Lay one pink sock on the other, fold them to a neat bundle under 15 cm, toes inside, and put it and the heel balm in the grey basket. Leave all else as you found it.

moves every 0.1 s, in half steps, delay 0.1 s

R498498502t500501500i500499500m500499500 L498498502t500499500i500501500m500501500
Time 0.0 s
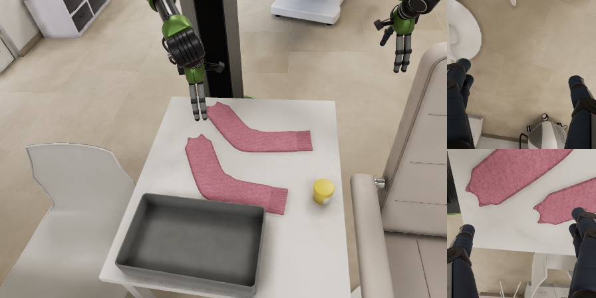C548 R471659441500600500502500400126t500425646i512574647m488574647e443575501 L626659476500600500498500600126t500575645i512426647m488426647e570581520

R495504505500508500500t500509500i500491500m500491500 L488504498493496497500t500491500i500509500m500509500
R493514507500518500500t500512500i500488500m500488500 L468514489483490495500t500488500i500512500m500512500
R486520512500538500500t500511500i500489500m500489500 L437520476470480493500t500489500i500511500m500511500
R480518517500558500500t500510499i500490499m500490499 L409516460460470490500t500489500i500511500m500511500
R477508520498572498500t500511500i500489500m500489500 L387506449458462491500t500489500i500511500m500511500
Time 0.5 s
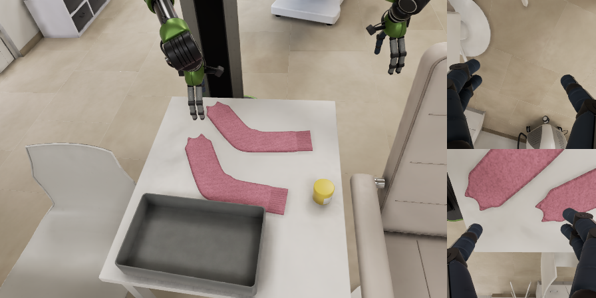C548 R470661442499600500487500401106t500438646i512561647m488561647e442576501 L619662472504599488490512599107t500563646i512439647m488439647e565585525

R475498522500576498500t500511500i500489500m500489500 L378496447460458492500t500489500i500511500m500511500
R477488522500578498500t500512500i500488500m500488500 L378488445465456497500t500489500i500511500m500511500
R479480522500578500500t500511500i500489500m500489500 L379480442470456503500t500489500i500511500m500511500
R479472522500578500500t500511500i500489500m500489500 L381474442477456508500t500489500i500511500m500511500
R479466520500576500500t500511500i500488500m500488500 L383468442482456511500t500489500i500511500m500511500
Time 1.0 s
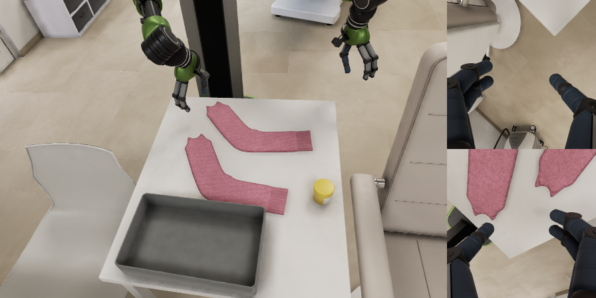C548 R465660446500600500433500426072t500455646i512544647m488544647e433588514 L593660459516592465460538583073t500546646i512455647m488455647e547596537

R477462520500576500500t500503500i500498500m500498500 L383462442486456512500t500489500i500511500m500511500
R477458520500576500500t500508499i500494499m500494499 L385456441490456514500t500493499i500506499m500506499
R477454522500574500500t500504500i500496500m500496500 L385452441495458517500i500503500m500503500
R479450522500574498500t500505500i500495500m500495500 L387448441499458518500t500493498i500505499m500505499
R481448519500572500500t500507499i500495500m500495500 L390446443503458520500t500485497i500511498m500511498
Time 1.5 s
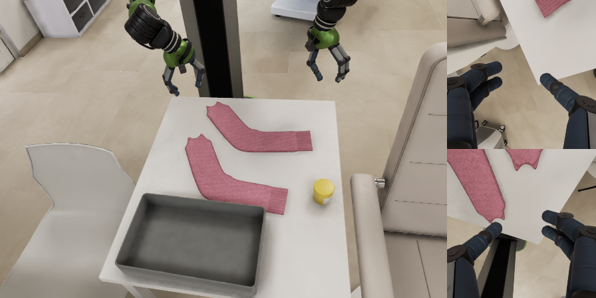C548 R461651450500600500403500477052t500465645i512534647m488534647e427596530 L567651445520591464430539560050t500534645i512466647m488466647e540597538

R479446520500572500500t500517496i500488498m500488498 L392444442505460521500t500496500i500503500m500503500
R479444520500572500500t500499500i500499500m500499500 L392442442509460521500t500505502i500498501m500498501
R479442520500572500500t500495501 L394440442512462522500t500509502
R481442519500570500500 L394438444516462522500
R481440519500570500500 L394438444518462521500t500502500
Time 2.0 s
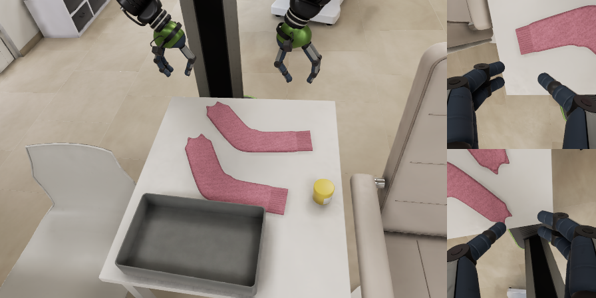C548 R456638454500600500406500533044t500469645i512530646m488530646e424599543 L542638432515596476410523537046t500532645i512469647m488469647e537593526

R481440519500570500500 L394438444522464521500
R481438519500570500500 L396438444524466523500
R484446517500564500500 L407444450524470521500
R488456514500552500500 L425454461519476515500
R491472509500534500500 L452470477512484510500
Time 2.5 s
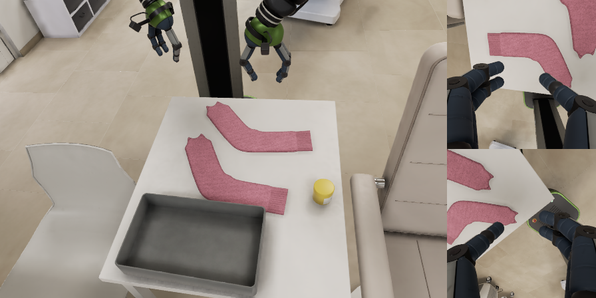C548 R452625458500600500435500576047t500467645i512531647m488531647e423601550 L518625420503600496401504513047t500533645i512469647m488469647e532582507

R495484507 L476484492
L494494499
hold
hold
hold
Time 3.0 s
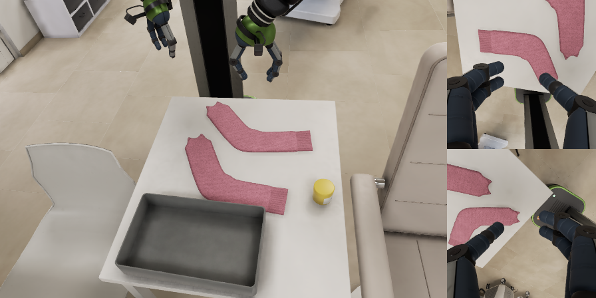C548 R451623459500600500444500583047t500467645i512531647m488531647e423601551 L514623418500600500400500508047t500533645i512469647m488469647e531578502

hold
hold
L501498504
hold
R501498504
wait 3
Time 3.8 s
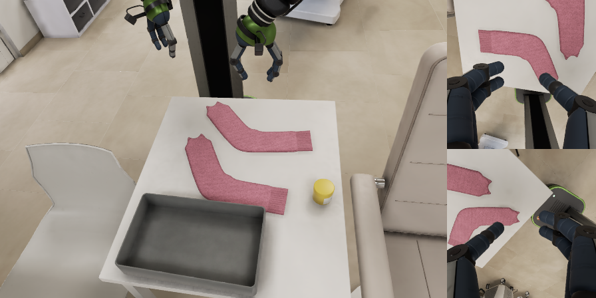C548 R451623459500600500444500583047t500467645i512531647m488531647e423601551 L514623418500600500400500508047t500533645i512469647m488469647e531578503

B501501500
B506506497
L500498502 B514514491
B523523485
R507502495 B532531480
B539537476
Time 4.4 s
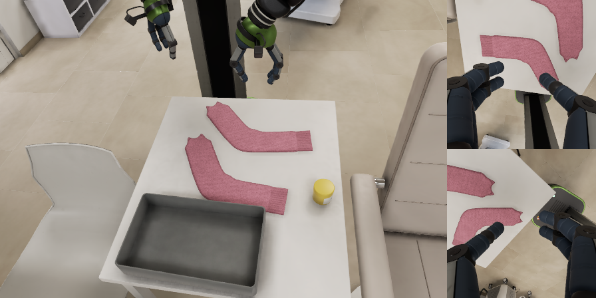C548 R453622455501600500446501584047t500467645i512531647m488531647e428601547 L514622412501600499401501511047t500533645i512469647m488469647e535578495

B543541474
B545543473
B545543472
B542540473
B537536476
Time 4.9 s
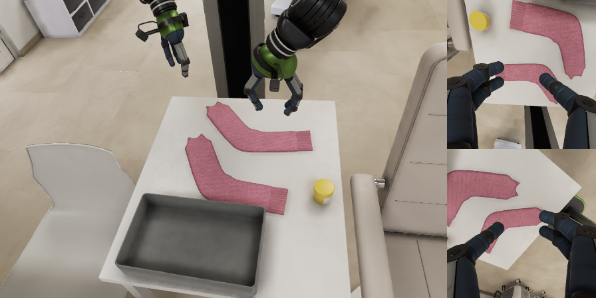C548 R464623433500600500454500589047t500467645i512531647m488531647e446601528 L521623384500600500402500521047t500533645i512469647m488469647e548578467

B531530481
B523523486
B514514491
hold
hold
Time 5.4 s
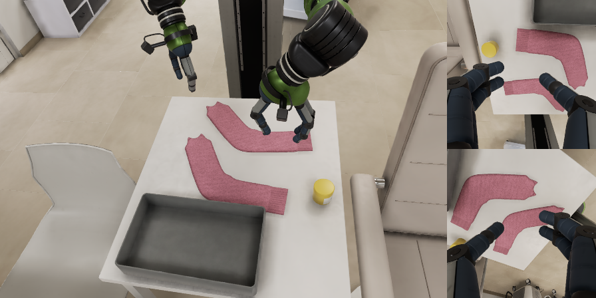C548 R469623419500600500460500592047t500467645i512531647m488531647e458601516 L523623366500600500404500527047t500533645i512469647m488469647e555579448

hold
hold
hold
hold
hold
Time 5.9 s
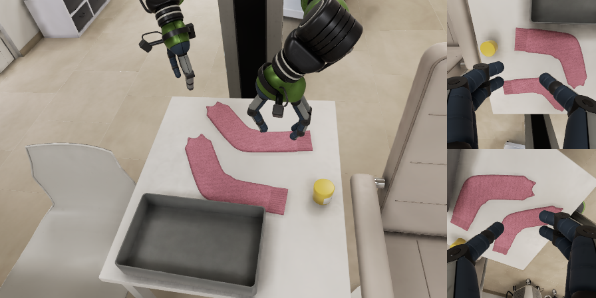C548 R468623420500600500461500592047t500467645i512531647m488531647e458601516 L522622368500600499404500527047t500533645i512469647m488469647e555578447

hold
L499496506500500500500
hold
hold
L500498502
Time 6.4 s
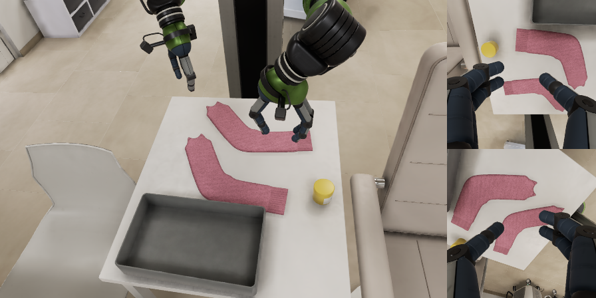C548 R469623420500600500461500592047t500467645i512531647m488531647e458601516 L522623367500600500404500527047t500533645i512469647m488469647e555578447

L500500500
R500506502e499506496 L500506502e499504496
R500516502e500518498 L500516502e500516498
R501530504e500532498 L501530504e500530498
R500542502e500542498 L501542504e500540498
